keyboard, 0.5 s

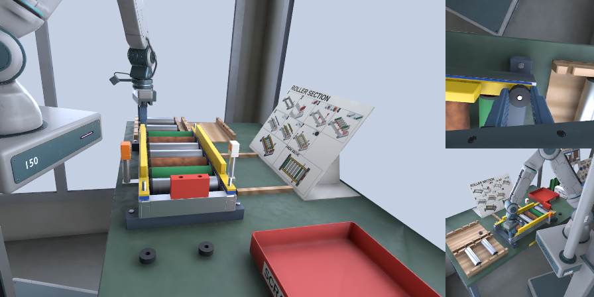R -260 271 937, 0 100 0, -44 -1 90, 27. Base. Camera 367, 3 34 94, 100 -9 0

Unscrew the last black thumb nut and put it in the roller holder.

> a1 r1 q62 l1 x5
